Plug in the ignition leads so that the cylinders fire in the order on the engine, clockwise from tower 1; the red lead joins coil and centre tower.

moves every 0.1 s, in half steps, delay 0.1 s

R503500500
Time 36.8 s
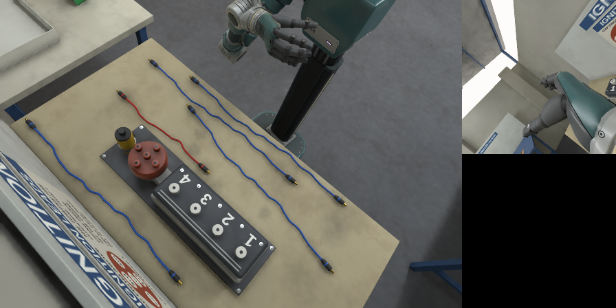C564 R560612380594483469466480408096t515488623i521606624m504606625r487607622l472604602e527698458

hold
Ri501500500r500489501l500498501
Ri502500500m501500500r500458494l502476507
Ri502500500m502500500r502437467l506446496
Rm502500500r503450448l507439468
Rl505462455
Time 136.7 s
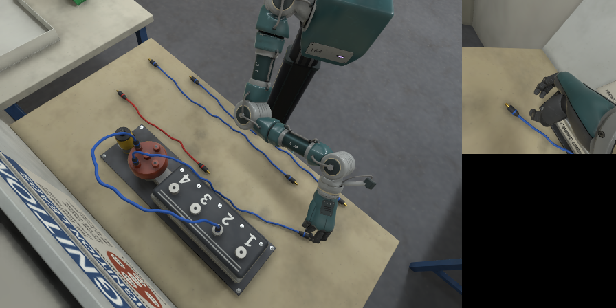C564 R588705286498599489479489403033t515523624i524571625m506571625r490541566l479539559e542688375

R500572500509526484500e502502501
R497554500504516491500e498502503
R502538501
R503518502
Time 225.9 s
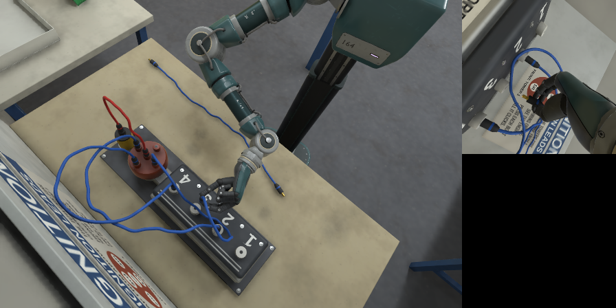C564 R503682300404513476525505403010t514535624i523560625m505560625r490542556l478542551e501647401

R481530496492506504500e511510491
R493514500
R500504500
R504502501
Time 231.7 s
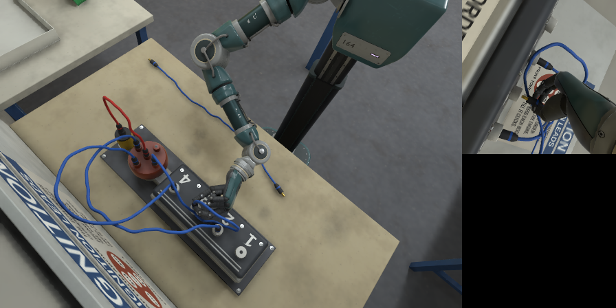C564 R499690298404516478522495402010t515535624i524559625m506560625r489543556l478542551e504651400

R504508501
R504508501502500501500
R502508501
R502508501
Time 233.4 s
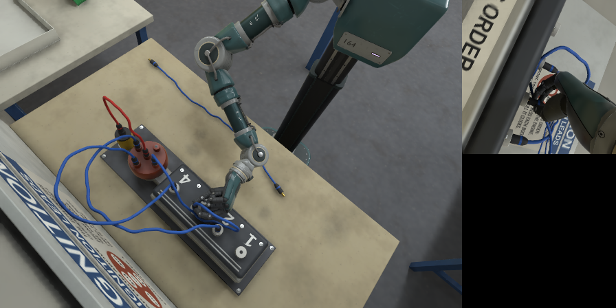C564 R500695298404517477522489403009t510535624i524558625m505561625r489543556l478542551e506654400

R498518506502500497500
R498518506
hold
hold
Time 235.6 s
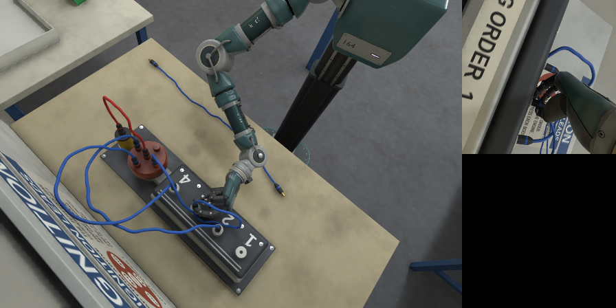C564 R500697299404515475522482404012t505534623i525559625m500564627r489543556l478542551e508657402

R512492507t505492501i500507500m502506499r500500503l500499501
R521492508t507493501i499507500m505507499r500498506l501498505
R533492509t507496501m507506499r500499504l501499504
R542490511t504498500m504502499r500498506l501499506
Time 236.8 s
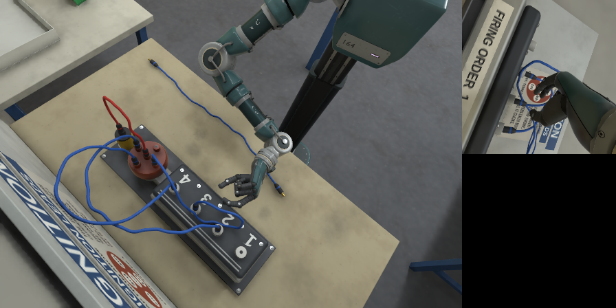C564 R519690307404515475522482404033t514523624i524571626m506571625r490540566l478539560e510660403

hold
hold
R516500509498504496500
R529498518495508489500
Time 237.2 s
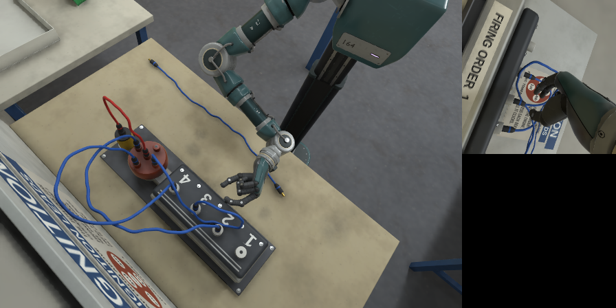C564 R520690308404515476522482404033t515523624i524571626m506571625r490540566l479539559e510660403

R538496523490512480500
R538496525484514474500
R543496529479518467500
R551496532475520462500e536530502
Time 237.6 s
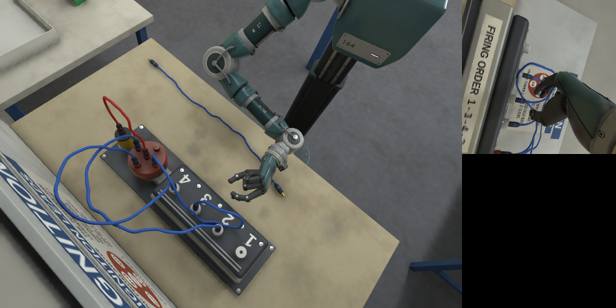C564 R526690312405525481512474404033t515523624i524571626m506571625r490540566l479539559e514664403

R560500534473522458500e542532501
R564506532473520458500
R568512529473520458500
R570518529476520458500e565546516
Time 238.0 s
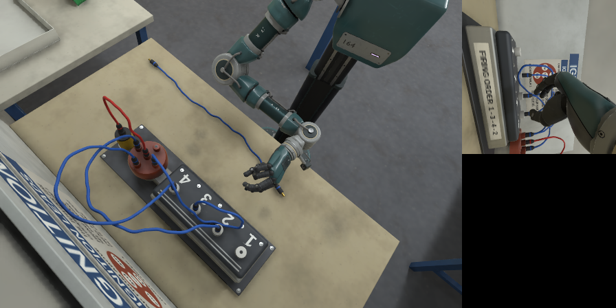C564 R537691319414549487489457410033t515523624i524571626m506571625r490540566l479539559e522671404

R573524526481522454500
R572528523487520453500
R567532517490520453500
R561534515494520451500
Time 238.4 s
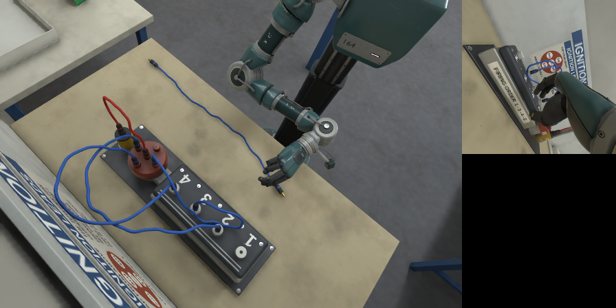C564 R552696324432572490462453421033t515523624i524571626m506571625r490540566l479539559e536679407

R552534513497520450500
R546534511497520450500e544518515
R537538510497520450500
R530542507495522452500
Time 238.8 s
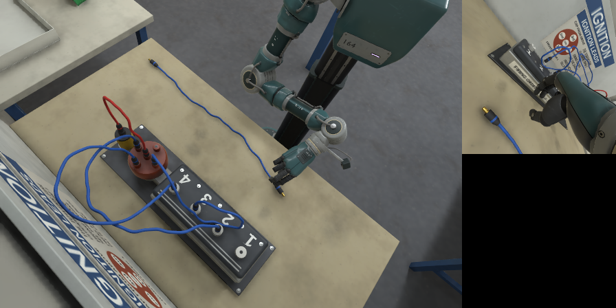C564 R564704327459591495437468429033t515523624i524571626m506571625r490540566l479539559e547684410

R520544507494522454500
R511544505495522456500
R502544504494518464500
R499546502494516471500
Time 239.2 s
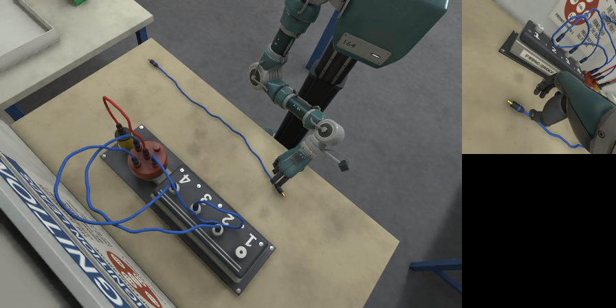C564 R569714328491600496419490442033t515523624i524571626m506571625r490540566l479539559e554687416

R499542502496510485500e499500519
R502532501498504493500
R503518500
hold
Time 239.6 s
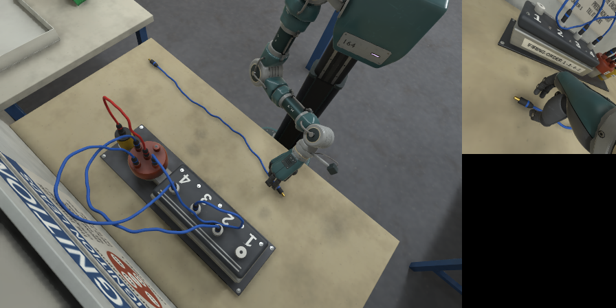C564 R569722328504600493415500448033t515523624i524571626m506571625r490540566l479539559e555687420

hold
hold
R505504496500498500500t500502500i500498500m500499500
R509510491500496500500t500507499i499496499m500497499r500500499l500500499
R510518490t500501500i500499500m501500500r501500500l500501500
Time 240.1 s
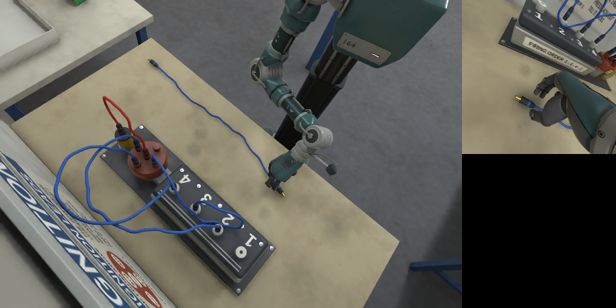C564 R569723328505600493415500448033t515523624i524570626m506571625r490540566l479539559e555687420

R509522491499498502500t500505499i500497499m500497499r500500499l500500499
R507524498499498502500t500498500i500501500m500499500r500500501l500500501
R504522501t500502500i500499500r500499500
R502518501t500498501i500501501m500500501r500500501
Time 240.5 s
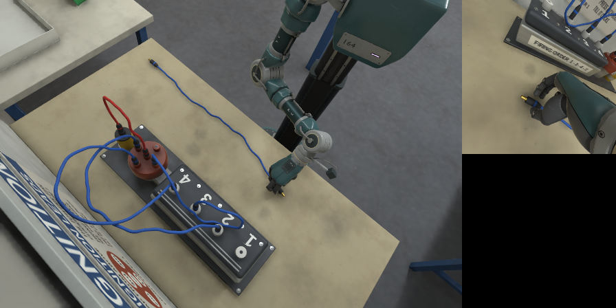C564 R571728326504600493416500446025t515528624i524567625m506568624r490540566l479539559e556687419

R500512500
Rt500498500
R503504502t500499500
Rt500503500i500496500m500499501
Rt500505500i500493500m500496501
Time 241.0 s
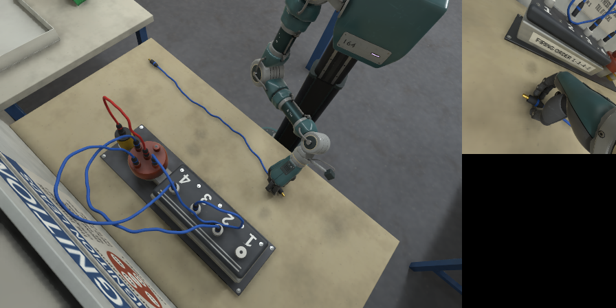C564 R571730326504600492416499446027t515526624i524568626m506567625r490540566l478539560e556687420

hold
Rt500505500i500493499m500496500
Rt500504500i500493499m500496500
Rt500502500i500496500m500496500
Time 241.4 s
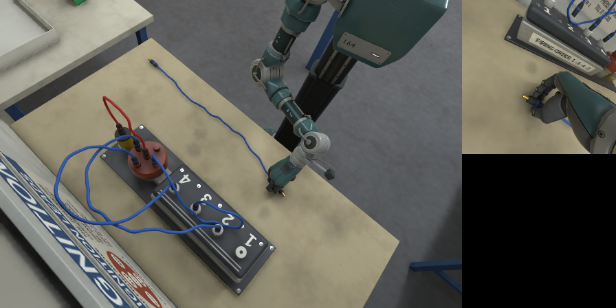C564 R570730326504600492416499446017t515531624i524561626m506564625r490540566l478539560e556687420

Rt500499500i499500500m500496501
Rm500496501
Rt501507498i499495498m500499499r500500499
Rt502519494i499489497m500496498r500500497l501500498
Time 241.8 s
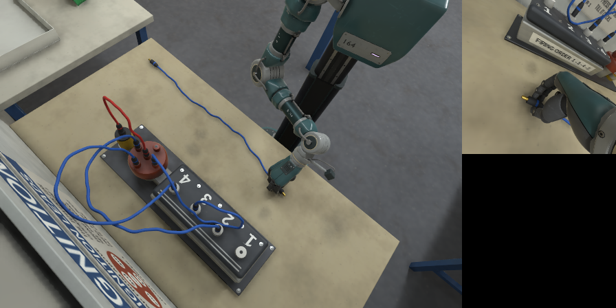C564 R570730326504600492416499446015t515530625i523560626m506560625r490540566l478539560e556687420

Rt503528489i498486495m499491495l501500497
Rt503529488i497485494m499489495r500500497
Rt503528489r500500497l501500497
Ri497485494r500500497
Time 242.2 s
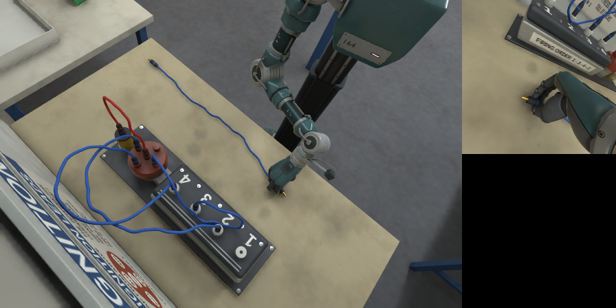C564 R571730326504600492416499446011t515533624i524558626m506560624r490540563l479539557e556687420

Rt504527489r500500497l501500498
Rr500500497l500500498
hold
Rr500501497l500500498
hold
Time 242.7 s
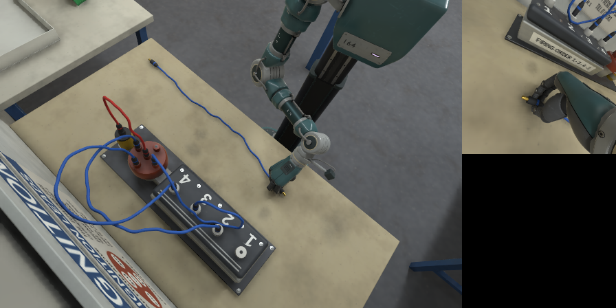C564 R571730326505600492416500446011t514533624i524558626m505559624r490540558l479539553e556687420

hold
R502486501502500501500i497484494r499501499l500501499
R503466502502498504500
R506442499505498514500
R506430499508494526500r500501499l500501499e501496458
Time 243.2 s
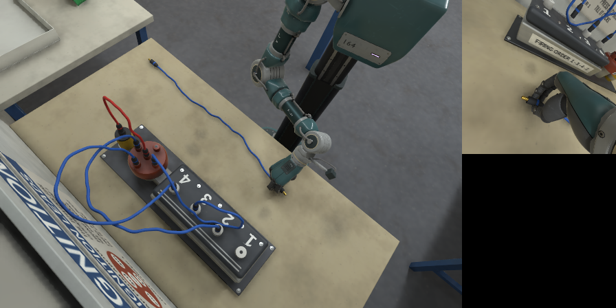C564 R571727326504600493416499446011t514533624i524558626m505560624r490541557l479540552e556687419

R504422491512492538500e499492440
R500422480513490547500e499488427
R493428465512490551500
R486436455511490553500
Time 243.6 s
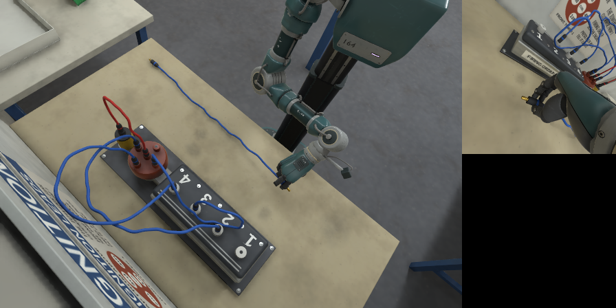C564 R570712325480598500421484441011t514533624i524558626m505560624r490542556l478541551e556686409

R478444445511488553500
R476450438511486553500
R472456430512484551500
R470460426513482549500e477462429
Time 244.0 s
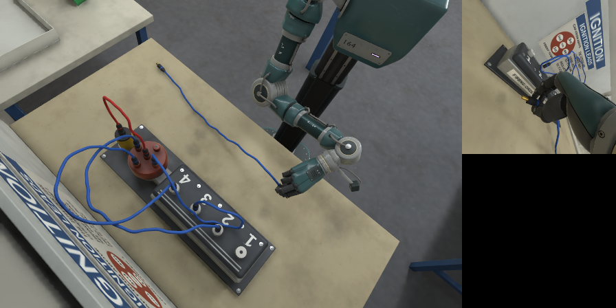C564 R564700314446584504437462433011t514533624i524558626m505560624r490542556l478541551e555681393

R465462422515480548500t505527489i496484493r500501500l500501500e474458434
R462462420519480546500e474458441
R462462423524478542500e476458448
R465464425528476540500e471460454
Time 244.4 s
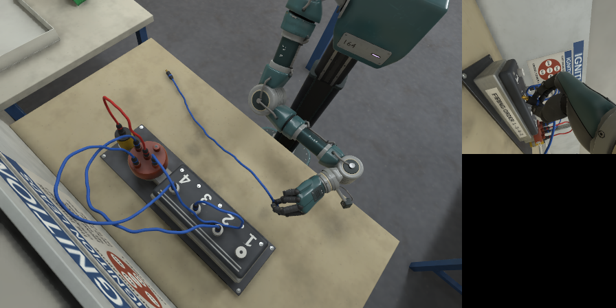C564 R556691298420560503461453421011t515533624i523558626m505559624r490543556l478542551e550673379

R465466430530474537500e468460462
R465468432531474535500m500491496
R464470437532474534500
R465478440534472532500
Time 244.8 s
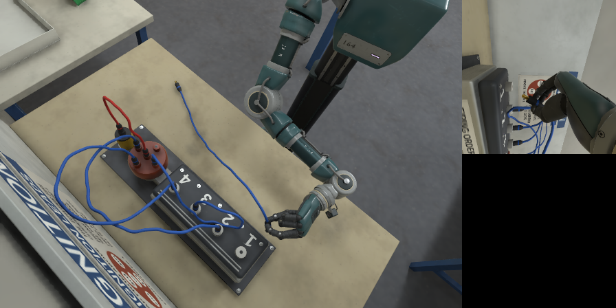C564 R548683282407536499487464408011t516533624i522558626m505558624r490543556l478542551e545665371

R459496448532472531500
R456514458532474528500
R459530475527478524500
R468536489521482518500
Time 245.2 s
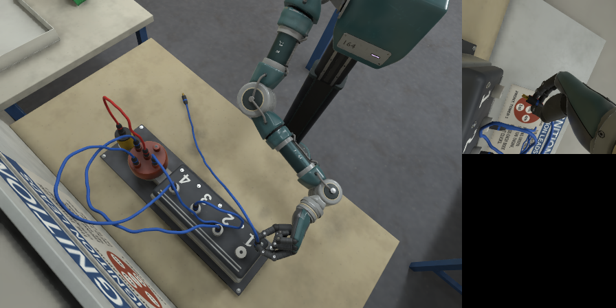C564 R539681271402517487510486402011t516533624i522558626m505558624r490543556l478542551e538659368

R475534497515486513500t502528489
R484526498510490507500
R490514500505496504500
Re498494496
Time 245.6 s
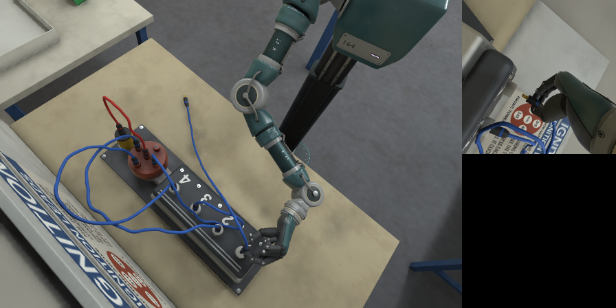C564 R533687268403508479521500402011t516533624i522558626m505558624r490543556l478542551e534658370

hold
hold
Rt501528489m500492497
hold
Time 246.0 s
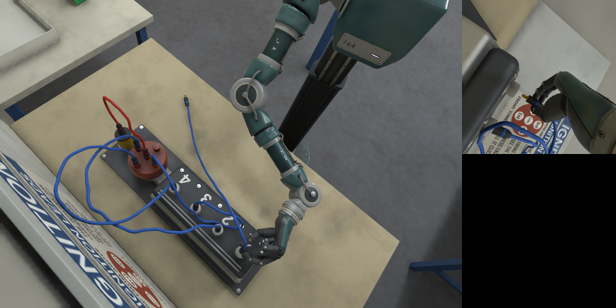C564 R532688268403508479521500402011t516533624i522558626m505558624r490543556l478542551e533657369

hold
hold
hold
hold
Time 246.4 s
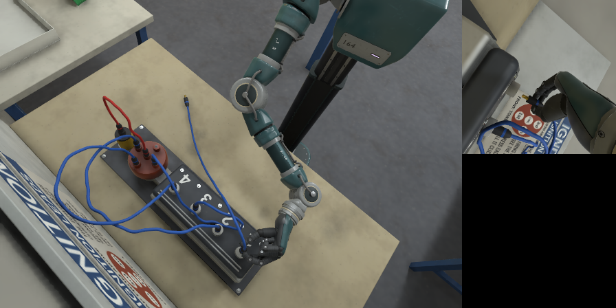C564 R532688268403508479521500402011t515533624i522558626m506559625r490543556l478542551e533657369

hold
hold
hold
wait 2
Rt501527489m500491496
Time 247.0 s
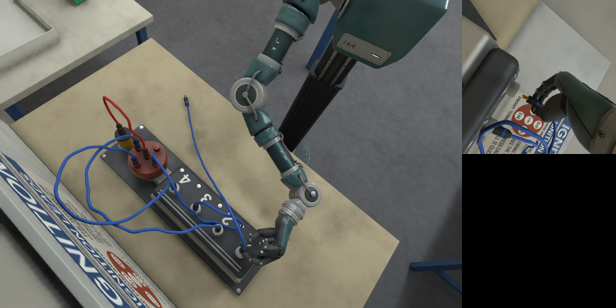C564 R532688268403508479521500402011t515533624i522558626m506559625r490543556l478542551e533657370

hold
hold
hold
hold
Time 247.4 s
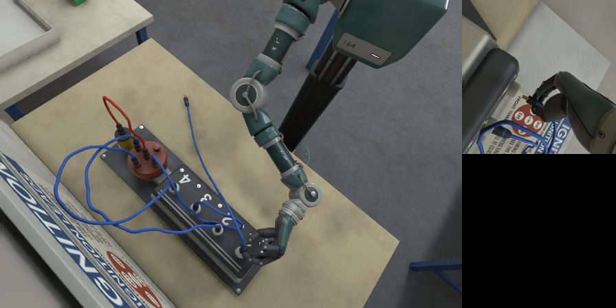C564 R532688268403508479521500402011t514533624i522558626m506559625r490543556l478542551e533657369

hold
hold
hold
hold
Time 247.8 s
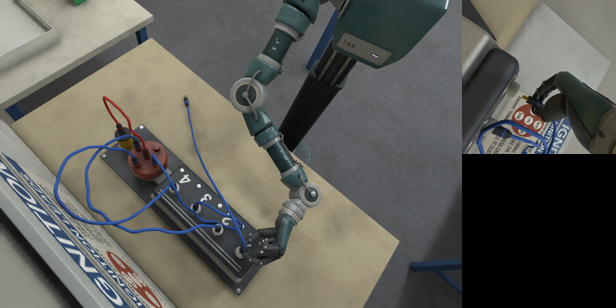C564 R532688268403508479521500402011t514533624i522558626m506559625r490543556l478542551e533657369

hold
hold
hold
hold
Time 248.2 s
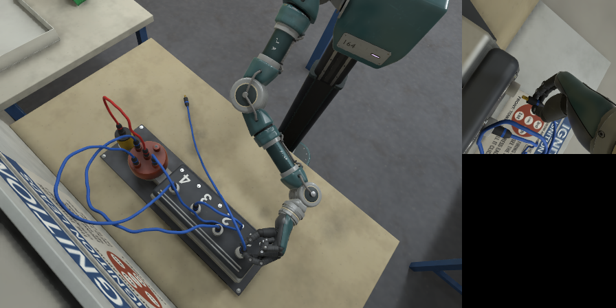C564 R532688268403508479521500402011t514533624i522558626m506559625r490543556l478542551e533657369

hold
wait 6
Rt503527489m500490495
hold
hold
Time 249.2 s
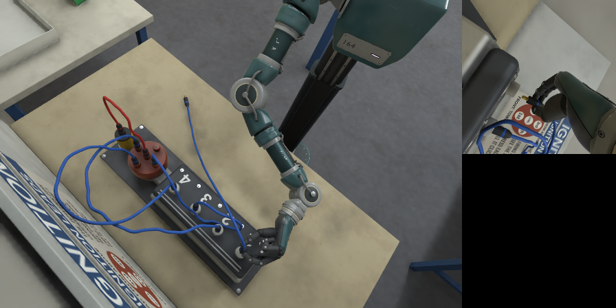C564 R532688268403508479521500402011t514533624i522558626m506559625r490543556l478542551e533657369

hold
hold
hold
hold
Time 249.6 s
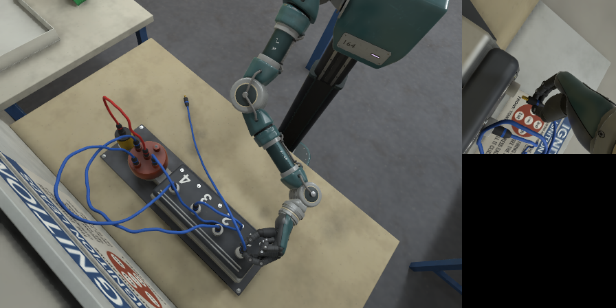C564 R532688268403508479521500402011t514533624i522558626m506559625r490543556l478542551e533657369

R503504500497500498500
R504510498495500496500
R504512498492500497500
R504510498494500498500
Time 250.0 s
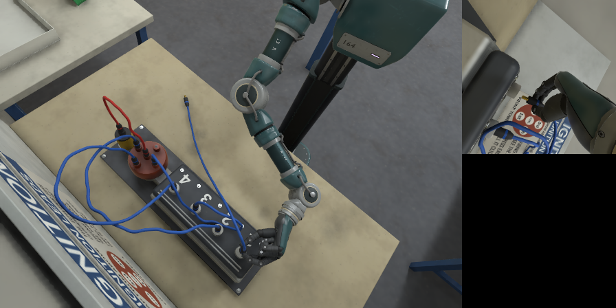C564 R532689268403509479521498402011t514533624i522558626m506559625r490543556l478542551e534658370

R502506501497500498500
hold
hold
hold
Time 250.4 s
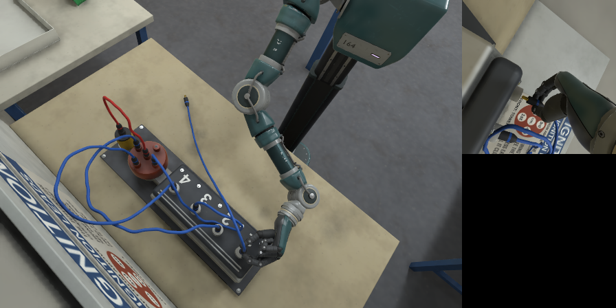C564 R532690268403510478521495402011t514533624i522558626m506559625r490543556l478542551e535658370

Rt504527489
hold
hold
hold
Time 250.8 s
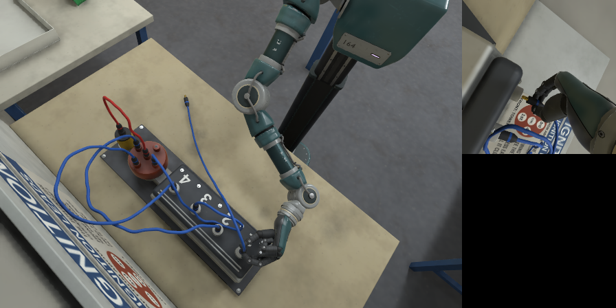C564 R532690268403510478521495402011t514533624i522558626m506559625r490543556l478542551e535658370

hold
hold
hold
hold
hold
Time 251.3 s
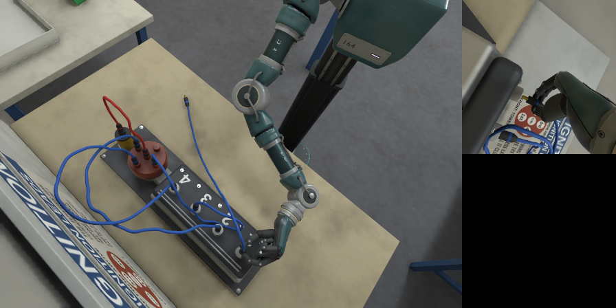C564 R532690268403510478521495402011t514533624i522558626m506559625r490543556l478542551e535658370

hold
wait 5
R504504501496500502500
R504508501495500504500
R503512502
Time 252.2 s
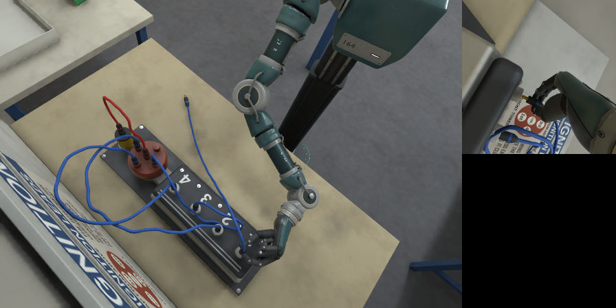C564 R533691268403509478521494403011t515533624i522558626m506559625r490543556l478542551e535658370

R502508501
R503506502
hold
hold
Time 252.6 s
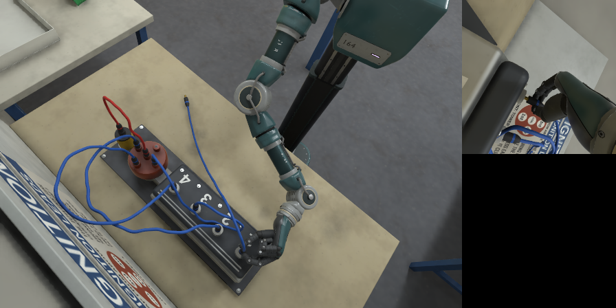C564 R533692268403508478521493403011t514533624i522558626m506559625r490543556l478542551e536659370

hold
hold
hold
R503502500t505530487i498482492m499488494
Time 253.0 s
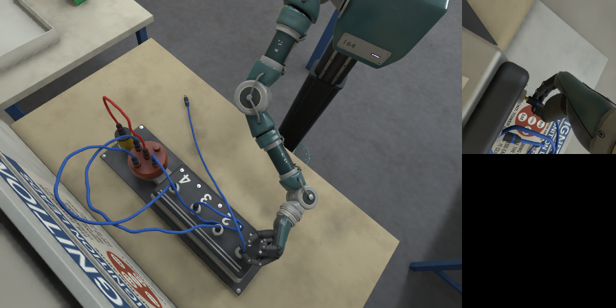C564 R533693268403508478521493403011t514533624i522558626m506559625r490543556l478542551e536659370

R502510501498500499500t506533485i498480491m499486493
R500518503495500496500t506534484i497480491
R499522504496500495500i494482492
R498520506496500495500
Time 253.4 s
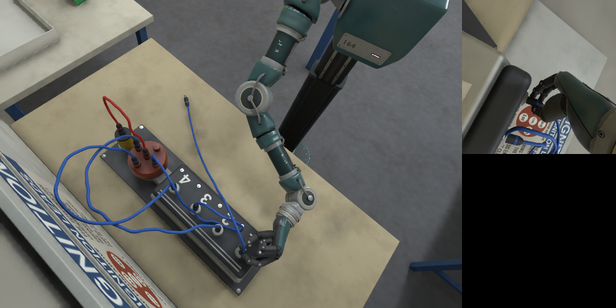C564 R533694268403509478521490403010t514533624i527557625m507559624r490543556l478542551e537660370

R498520506498500493500t508534484i494481492m499486493
R499520504498500493500
R499518504t512534484i499480491m499485492
Rt515534484i501479490
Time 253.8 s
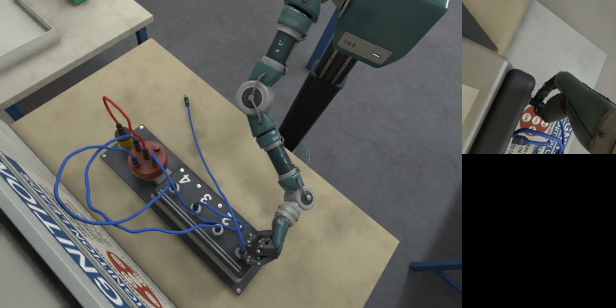C564 R533696268403512477521487403010t508534624i518558626m506560625r490543556l478542551e538661370

R499516504
Rt514534484i491483492
hold
R500516507t515535483
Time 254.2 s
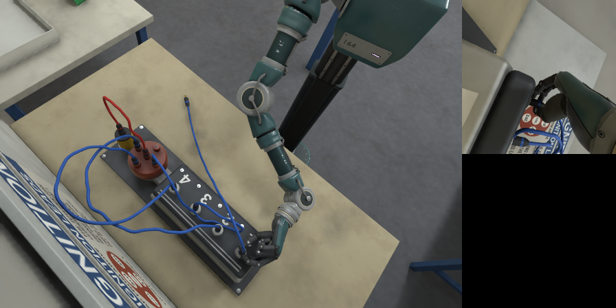C564 R532696268403512477521486403009t510533624i529555625m508559624r490543556l478542551e538661370

Rt516535483i491482492
hold
Rt517535483i495480491
hold
